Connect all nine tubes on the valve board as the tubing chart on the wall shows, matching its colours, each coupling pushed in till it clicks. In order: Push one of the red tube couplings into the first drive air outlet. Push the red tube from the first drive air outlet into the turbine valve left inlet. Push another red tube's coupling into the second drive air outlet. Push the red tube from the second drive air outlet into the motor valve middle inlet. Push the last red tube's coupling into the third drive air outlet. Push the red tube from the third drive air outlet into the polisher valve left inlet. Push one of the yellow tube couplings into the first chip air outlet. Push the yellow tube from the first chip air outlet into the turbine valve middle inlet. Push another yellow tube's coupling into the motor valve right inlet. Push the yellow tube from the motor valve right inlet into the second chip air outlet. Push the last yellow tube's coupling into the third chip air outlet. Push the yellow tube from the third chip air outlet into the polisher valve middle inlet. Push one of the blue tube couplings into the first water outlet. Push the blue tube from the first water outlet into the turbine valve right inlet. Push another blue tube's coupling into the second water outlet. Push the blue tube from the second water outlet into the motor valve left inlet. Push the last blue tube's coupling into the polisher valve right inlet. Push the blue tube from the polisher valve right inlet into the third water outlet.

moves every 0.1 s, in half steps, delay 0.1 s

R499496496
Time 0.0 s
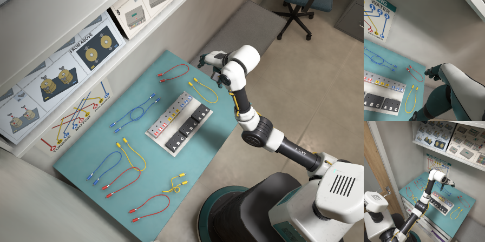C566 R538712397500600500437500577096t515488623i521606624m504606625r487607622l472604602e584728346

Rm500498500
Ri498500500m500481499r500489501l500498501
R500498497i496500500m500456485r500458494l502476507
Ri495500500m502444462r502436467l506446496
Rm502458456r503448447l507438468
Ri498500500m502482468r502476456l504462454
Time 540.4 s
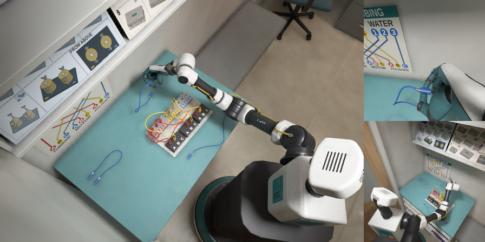C566 R473765417455575452426499567002t518534606i518558608m506544566r490542559l478541554e575769390

R449392434482504517500t501503499i501497499m500500501
R444400426482502517500i501496499
R444412426483502514500t501504498i501496498m500500499r500501499l501500499
R449424430484504513500t500504498m500501498r500501498
R460438442488504511500t500505498i500495498l500501498
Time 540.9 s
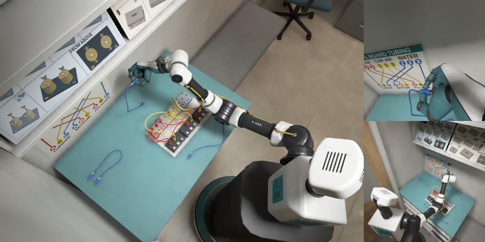C566 R459739401444561443428499570001t518534606i519557608m506544566r490542559l478541554e560760380

R470452453491502509500t500503499i500497499l500500499
R485472472m500500501r500500501l500500501
R496486488496500502500
R503496496m500499502r500499501
Rt500504498
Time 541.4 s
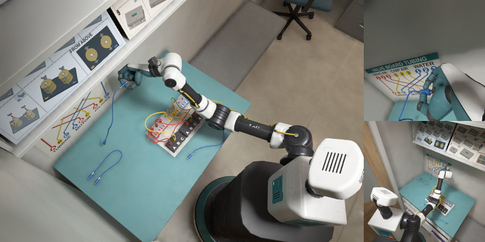C566 R452729392440553440430500571002t518534606i518558608m506545565r490542558l478541553e553756373

Ri501496498
Rt500505498m500500499r500501499l500500499
Rm500501498
Ri501495497r500501498
Rl500500499
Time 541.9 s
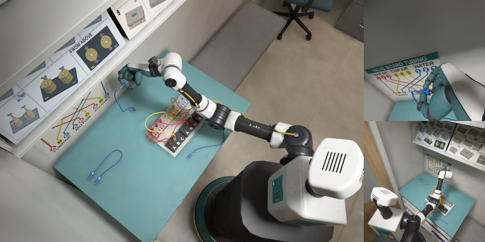C566 R452730392440553440430501571001t518534606i519558608m506544565r490542558l478541553e553756373

Rt500503498i500496498
Rm500499501r500499501l501500501
Rm500499502
Rr500499502
Rt501505498i501496498
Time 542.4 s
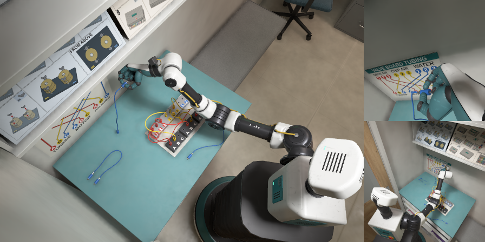C566 R452730392440553440430501571002t518534606i518557608m506544565r490542558l479541553e553756373

Rr499500500
Ri501495497m500501499r499501499l500500499
Rr500501498
Rm500501498r500501498
Rt500504498i500497498m500500499r500500499
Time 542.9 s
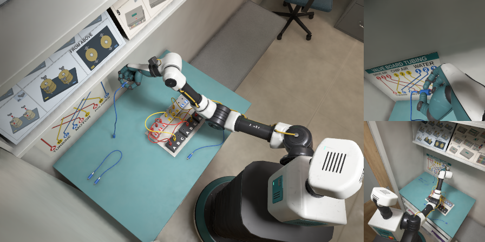C566 R452730392440553440430501571002t518534606i518557608m506545565r490542558l478541553e553756373

Rm500499501r500500501l500500501
Rm500499502
Ri501496498r500500502
Rm500500502
Rm500500501
